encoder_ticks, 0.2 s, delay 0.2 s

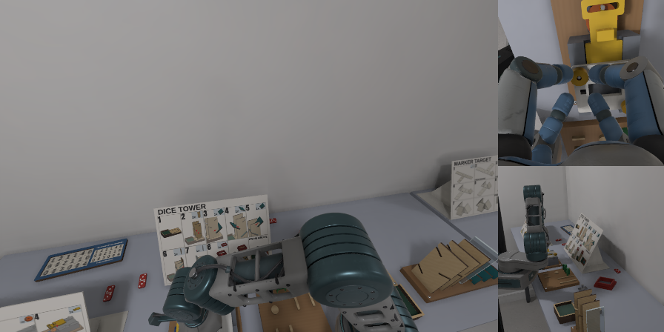R joints 11 -114 25 104 0 50 127, 135 347 107, 0 1 -100, 91 -41 0, 33, tips 0 -26 157, 26 0 157, 0 26 157, -26 0 157. Torso joints 591. Base. Camera 24 188 777, 78 23 -58, 29 -96 0
2173,747,2333,3237,2053,2619,3493,33,0,-26,157,26,0,157,0,26,157,-26,0,157,591,0,0,2048

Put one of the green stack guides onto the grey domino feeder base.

2214,749,2298,3282,2052,2612,3451,37,0,-27,157,27,0,157,0,28,157,-27,0,157,591,0,0,2048
